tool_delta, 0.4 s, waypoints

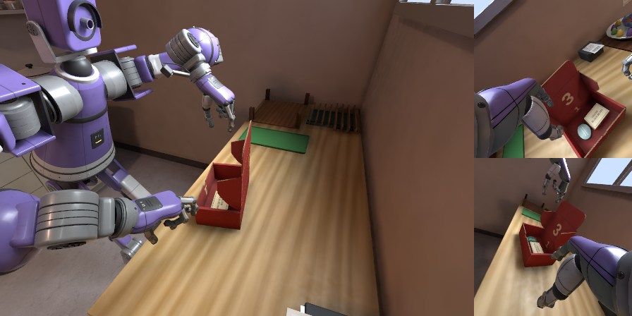R -156 409 312, 8 98 20, 73 -19 65, 84, tips 15 -2 125, 23 95 127, 6 98 125, -10 40 67. L -57 293 570, -2 100 2, -91 -2 42, 28, tips 15 -19 124, 15 -80 125, 6 -44 74, -10 -40 66. Base. Camera 1372, -1 59 81, 100 2 0

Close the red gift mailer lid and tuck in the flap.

R506525522483508475494t500506499i501509497m500492500r500500499 L562448453505501472494t500498500i500508500m500500501r500500499 B500500500
